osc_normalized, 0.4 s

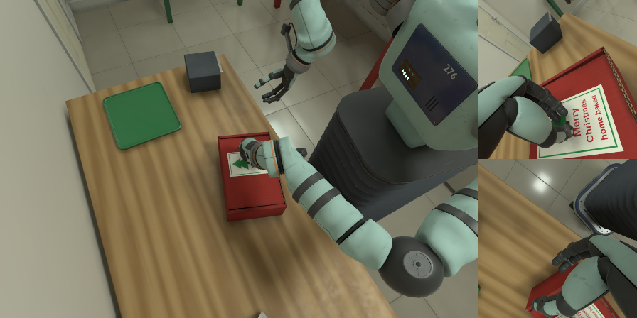R 387 -187 171, 88 -2 -47, -47 3 -88, 48, tips 13 9 105, 18 70 106, 3 70 105. L 465 -22 92, 0 0 -100, -30 95 0, 13, tips 12 -27 104, 17 -52 106, 4 -52 106. Base. Camera 628 312 759, -17 -45 -87, -96 28 5

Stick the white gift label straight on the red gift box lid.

[0.002, -0.001, -0.002, 0.008, -0.010, 0.001, -0.48, 0.000, 0.000, 0.000, 0.000, 0.000, 0.000, 0.000, 0.006, 0.000, -0.194, 0.032, -0.013, 0.000, 0.000, 0.000, 0.71, 0.000, 0.000, 0.000, 0.000, 0.000, 0.000, 0.000, 0.008, -0.001, 0.000, 0.000, 0.000]
